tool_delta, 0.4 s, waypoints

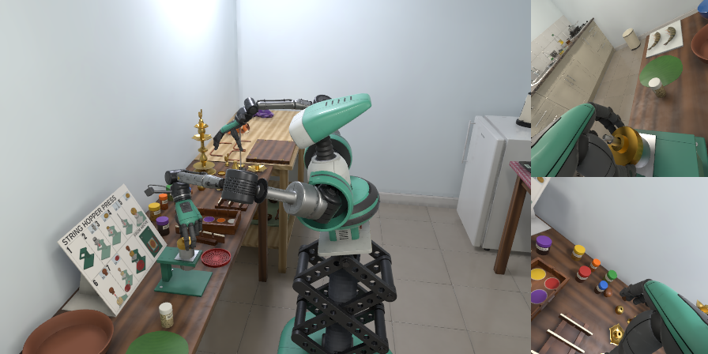R -170 682 1857, 0 100 0, -99 0 17, 96, tips 15 -12 123, 21 106 124, 4 106 125, -13 107 122, -28 104 102. L -269 796 1255, 1 100 -2, -46 2 89, 52, tips 15 -13 124, 24 -81 126, 6 -79 125, -9 -40 63, -21 -39 57. Base. Camera 1748, 0 41 91, 100 0 0

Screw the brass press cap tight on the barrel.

R500500500 L501498502500501561485t501477496i499513498m500510498r500500496l500499497 B500500500
